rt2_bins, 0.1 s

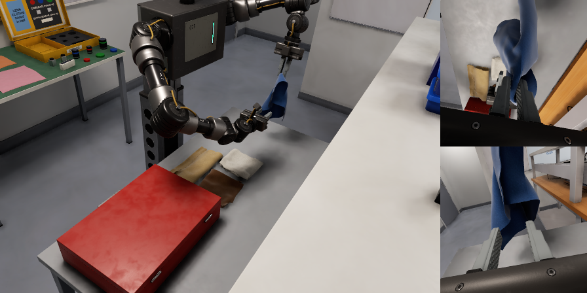R 476 20 201, -5 100 -8, 100 5 0, 37. L 470 135 341, 2 -31 -95, 100 5 0, 11. Base. Camera 1027 -1113 941, -45 66 -60, 80 60 7

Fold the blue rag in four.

0 127 130 129 128 128 130 181 128 128 128 128 128 128 243 128 128 128
